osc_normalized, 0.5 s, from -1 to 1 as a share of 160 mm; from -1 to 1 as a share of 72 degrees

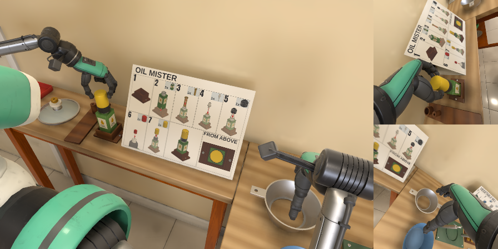R 352 -510 246, 0 0 -100, 100 0 0, 96, tips 15 -12 123, 21 106 124, 4 106 125, -13 107 122, -28 104 102. L 491 136 190, 1 1 -100, -63 78 0, 42, tips 15 -16 124, 24 -73 125, 6 -73 125, -10 -43 56, -22 -42 51. Base. Camera -27 -414 705, 67 30 -68, 43 -90 3

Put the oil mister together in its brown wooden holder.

[0.000, 0.000, 0.000, 0.000, 0.000, 0.000, -1.00, 0.000, 0.000, 0.000, 0.000, 0.000, 0.000, 0.000, 0.000, 0.000, 0.000, 0.000, 0.000, 0.000, 0.000, 0.000, -0.043, 0.010, 0.257, 0.000, 0.000, 0.000, -0.41, 0.000, 0.044, 0.000, 0.000, -0.074, 0.000, 0.000, -0.062, 0.000, 0.000, 0.014, 0.040, 0.004, 0.014, 0.035, 0.000, 0.000, 0.000]
